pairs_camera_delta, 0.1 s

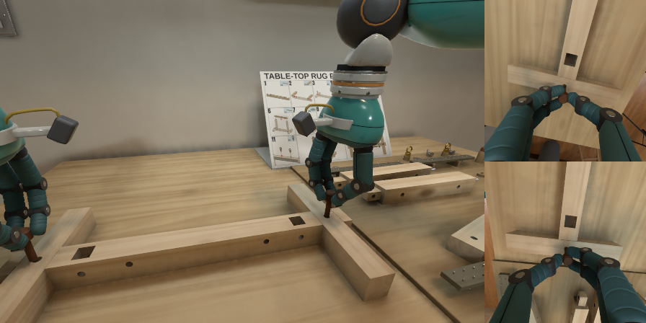R 141 50 331, -1 91 41, -39 -38 84, 5, tips 0 -11 145, 12 10 146, -12 11 146. L -259 82 248, -3 91 42, 38 40 -84, 4, tips 0 11 145, 12 -9 146, -12 -11 146. Base. Head -13 22. Camera 258, 0 -92 -38

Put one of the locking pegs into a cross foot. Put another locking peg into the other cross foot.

R: position x=+0 y=+1 z=+1 rotation rx=+0.1 ry=+0.0 rz=+0.0 grip=-5 thumb thumb_x=+0 thumb_y=+10 thumb_z=-4 index index_x=+0 index_y=-6 index_z=-2 middle middle_x=+0 middle_y=-7 middle_z=-3 | L: position x=+0 y=+1 z=+2 rotation rx=+0.1 ry=+0.0 rz=+0.0 grip=-4 thumb thumb_x=+0 thumb_y=-9 thumb_z=-4 index index_x=+0 index_y=+4 index_z=-1 middle middle_x=+0 middle_y=+10 middle_z=-4 | base forward=+0 left=+0 turn_left=+0.0
